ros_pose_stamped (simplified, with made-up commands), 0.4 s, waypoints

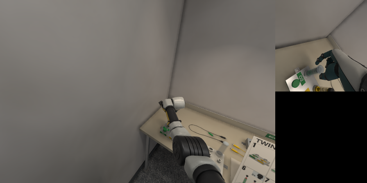R 732 -163 153, 0 -2 -100, 100 -6 0, 10, tips -2 27 125, 32 59 125, 6 45 69, -10 42 62, -22 41 56. Base. Camera 84 10 719, 86 12 -49, 14 -99 0
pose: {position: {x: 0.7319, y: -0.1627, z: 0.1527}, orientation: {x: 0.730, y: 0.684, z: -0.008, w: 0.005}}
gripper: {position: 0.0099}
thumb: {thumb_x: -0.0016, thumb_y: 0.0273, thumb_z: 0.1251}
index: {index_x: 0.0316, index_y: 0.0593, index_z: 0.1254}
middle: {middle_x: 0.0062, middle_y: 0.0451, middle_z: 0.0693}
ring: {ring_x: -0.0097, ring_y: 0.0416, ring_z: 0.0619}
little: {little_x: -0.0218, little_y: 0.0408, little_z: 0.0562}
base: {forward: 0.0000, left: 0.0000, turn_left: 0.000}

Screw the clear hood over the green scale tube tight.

pose: {position: {x: 0.7315, y: -0.1625, z: 0.1528}, orientation: {x: 0.730, y: 0.684, z: -0.008, w: 0.005}}
gripper: {position: 0.0000}
thumb: {thumb_x: 0.0154, thumb_y: 0.0409, thumb_z: 0.1239}
index: {index_x: 0.0221, index_y: 0.0422, index_z: 0.1204}
middle: {middle_x: 0.0063, middle_y: 0.0450, middle_z: 0.0684}
ring: {ring_x: -0.0097, ring_y: 0.0416, ring_z: 0.0615}
little: {little_x: -0.0216, little_y: 0.0408, little_z: 0.0563}
base: {forward: 0.0001, left: -0.0001, turn_left: 0.000}
